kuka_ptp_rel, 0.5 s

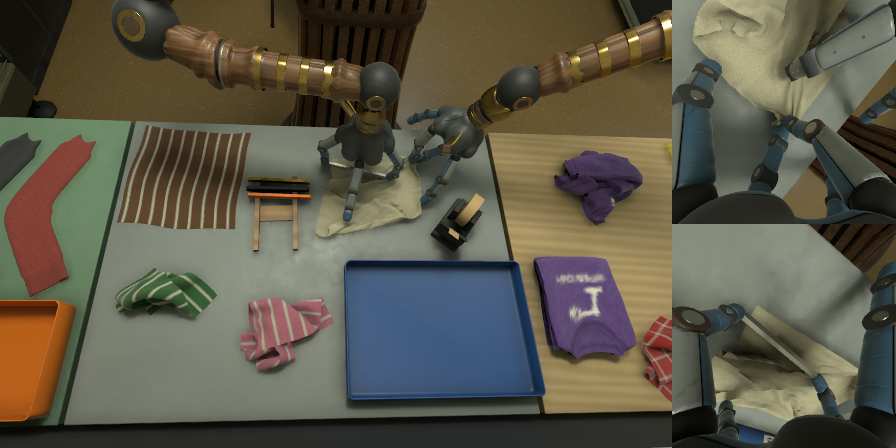R joints 42 46 -115 114 40 -90 5, 422 -12 19, 0 0 -100, 22 98 0, 146, tips 0 -84 179, 142 0 161, 0 82 179, -143 0 160. L joints 53 82 -147 123 42 -25 -173, 391 144 28, 0 -45 -89, 7 -89 45, 0, tips 0 11 182, 116 0 177, -2 -4 181, -115 0 177. Torso joints 479. Base. Camera 890 -125 800, -37 7 -93, 1 100 7

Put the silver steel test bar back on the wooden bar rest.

R: GRIP(129.4)
R: SET_thumb({thumb_x 0.0, thumb_y 9.5, thumb_z 0.0})
R: SET_index({index_x -14.8, index_y 0.0, index_z 10.3})
R: SET_middle({middle_x 0.0, middle_y -12.1, middle_z -1.1})
R: SET_ring({ring_x 14.2, ring_y 0.0, ring_z 9.9})
